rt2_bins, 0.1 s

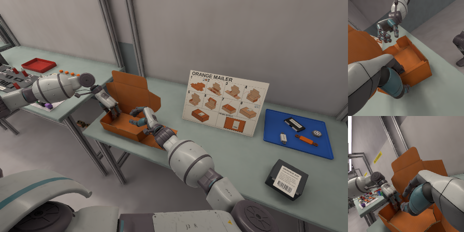R 630 -3 132, -5 91 -40, 90 22 37, 19, tips 21 39 153, 30 78 155, 6 77 154. L 676 198 35, 0 0 -100, 2 100 0, 5, tips 22 -46 152, 30 -71 153, 6 -72 153. Base. Camera 133 -469 772, 65 29 -71, 38 -92 -3

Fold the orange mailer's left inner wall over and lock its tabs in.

0 127 130 129 122 124 134 215 128 128 128 128 128 128 128 128 128 128 128 127 128 128 128 255 128 128 128 128 128 128 128 128 128 128 128 128
